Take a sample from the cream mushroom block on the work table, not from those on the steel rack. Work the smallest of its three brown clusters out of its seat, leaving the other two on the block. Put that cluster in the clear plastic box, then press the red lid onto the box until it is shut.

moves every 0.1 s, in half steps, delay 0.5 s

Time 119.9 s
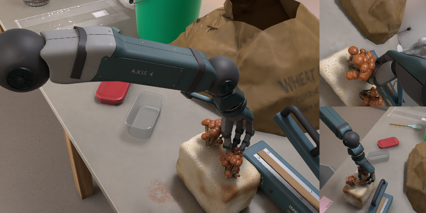C543 R552663387499594465572525565018t515532624i521561625m504568625e451584361

Rt500501500
Rt500506499i500498499m500498500
Rt500505500i500498500m500495500
Rt500505500m500495500
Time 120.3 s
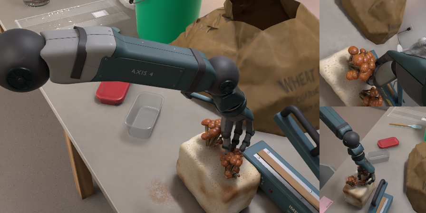C543 R552663387499594465572525565020t515528624i521556625m504571625e451585361

Rt500504500m500495500
Rt500504500m500495500
Rt500504500m500495500
Rt500504500m500495500
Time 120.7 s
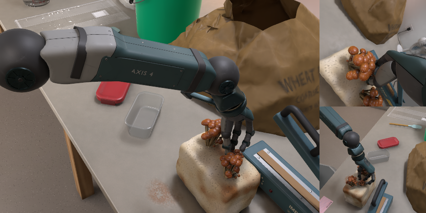C543 R552663387499594465572525565017t515529624i521552625m504571625e451585361

Rt500504500m500495500
Rt500505500m500495500
Rt500505500m500495500
Rm500494500
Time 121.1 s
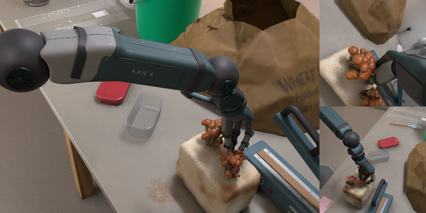C543 R552663387499594465572525565007t515535624i521551626m504564625e451585361

Rm500494500
Rt500504499i500496499m500499499
Rt500508498i499494498m500499499
Rt500508498m500500499
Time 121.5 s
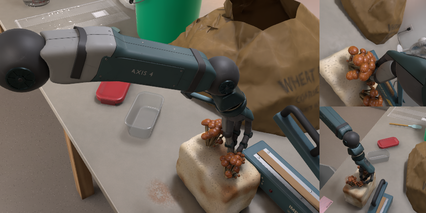C543 R552663387499594465572525565000t515539625i521551626m504558626e451585361

Rt501509497i499493497m500498499
Ri500494497m500499499
hold
Rt502509496i499492497m500499499
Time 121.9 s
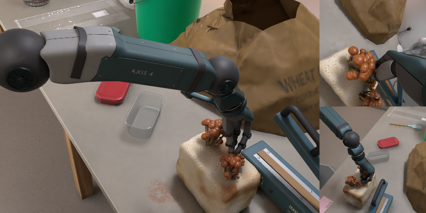C543 R552663387499594465572525565000t515542625i522552626m504553625e451585361

Rt501505498i499494498m500499500
Rt501503499i499496499m500500501
Rt501503499
Rt501503499
